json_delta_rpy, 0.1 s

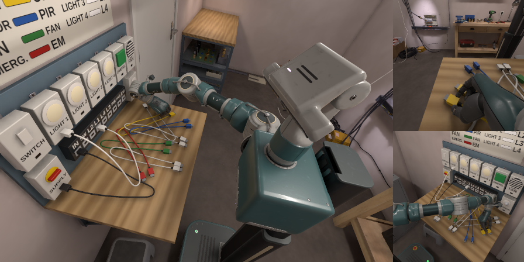R 489 -521 22, -16 -54 -83, -95 30 -1, 8, tips 14 30 124, 15 62 125, 7 44 71, -10 40 62, -21 40 56. Base. Camera 253 312 738, 3 -71 -71, -97 -19 15

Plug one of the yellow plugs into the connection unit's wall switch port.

{"arm": {"position": {"x": 0.7, "y": 2.7, "z": 12.4}, "rotation": {"roll": 0.0, "pitch": 0.0, "yaw": 0.8}, "grip": 0.00, "middle": {"middle_x": 0.0, "middle_y": 0.1, "middle_z": -1.6}, "ring": {"ring_x": 0.0, "ring_y": -0.1, "ring_z": -1.7}, "little": {"little_x": 0.0, "little_y": 0.0, "little_z": -1.7}}}
